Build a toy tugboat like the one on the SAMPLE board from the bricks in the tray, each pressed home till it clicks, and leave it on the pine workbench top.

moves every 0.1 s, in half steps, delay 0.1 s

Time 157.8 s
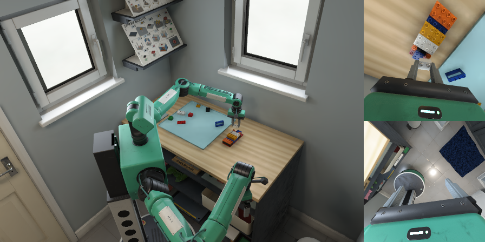C538 R545776446500600499520499402110e493734371 L572824639499600499411500546030e481748659

L520508490501538498500
L508508494501538498500
L503506497500536500500
L498504499500524500500
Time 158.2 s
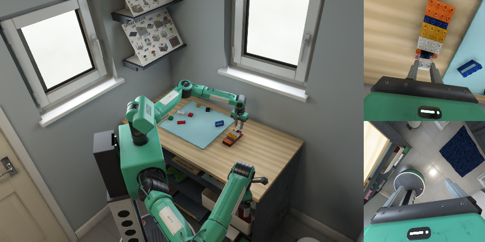C538 R545776446500600499520499402110e493734371 L574825638500600500424500566030e484750657

hold
L497498501
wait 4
L497498501
hold
hold
hold
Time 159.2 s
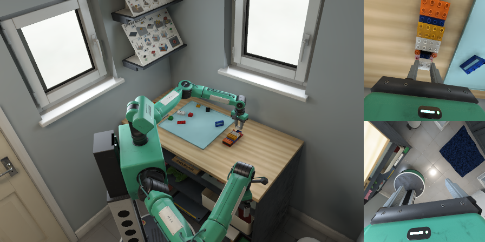C538 R545776447500600499520499402110e493734371 L574826638500600500427500569030e484750657

L496506499
L496512499500502500500
L496516499
L498514499
L498514499
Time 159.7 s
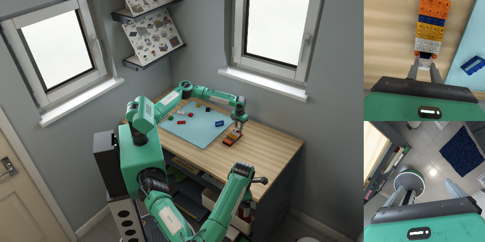C538 R545776447500600499520499402110e493734371 L574829638500600500428500569030e484752657

L498512499
L496508501
L497504501
L497504501
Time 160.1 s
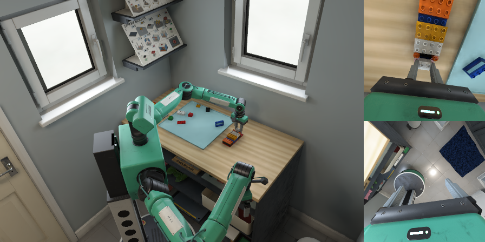C538 R545776447500600499520499402110e493734371 L574831638500600500428500569030e485753657

L498506499
L498508499
L498510499
L498516499
